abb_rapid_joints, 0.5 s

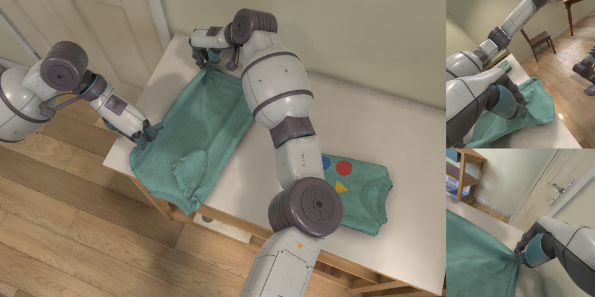R joints 115 8 -71 50 103 -64 -49, 930 153 838, 1 14 -99, 14 98 14, 0, tips 22 50 154, 32 66 156, 4 59 154. L joints 87 54 -36 115 105 -85 -40, 614 184 901, 0 -8 -100, 6 100 -8, 0, tips 21 -50 154, 30 -66 155, 6 -60 154. Torso joints 283. Base. Camera 361 -210 1743, 34 21 -92, 40 -91 -6
T_ROB_R: MoveAbsJ [115.0,8.0,-71.1,49.9,103.1,-64.2,-49.0], vmax, fine, tool0;
T_ROB_R: g_MoveTo 0.0;
T_ROB_R: Set_thumb [22.0,49.9,153.9];
T_ROB_R: Set_index [32.2,65.8,155.5];
T_ROB_R: Set_middle [3.6,59.3,153.9];
T_ROB_L: MoveAbsJ [86.7,54.2,-36.5,115.2,105.5,-85.1,-40.2], vmax, fine, tool0;
T_ROB_L: g_MoveTo 0.0;
T_ROB_L: Set_thumb [21.3,-49.6,153.8];
T_ROB_L: Set_index [30.1,-65.9,155.3];
T_ROB_L: Set_middle [5.6,-60.2,154.1];
Set_torso [282.6];
Set_base [0.0,0.0,0.0];

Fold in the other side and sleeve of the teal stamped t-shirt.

T_ROB_R: MoveAbsJ [112.8,11.2,-68.3,53.1,104.7,-62.7,-50.9], vmax, fine, tool0;
T_ROB_R: Set_thumb [25.4,85.6,137.5];
T_ROB_R: Set_index [28.0,41.0,143.8];
T_ROB_R: Set_middle [6.5,49.0,148.2];
T_ROB_L: MoveAbsJ [86.8,51.3,-37.1,115.7,106.2,-81.6,-39.0], vmax, fine, tool0;
T_ROB_L: Set_thumb [25.6,-85.6,136.5];
T_ROB_L: Set_index [28.6,-41.7,144.3];
T_ROB_L: Set_middle [6.9,-49.6,147.9];
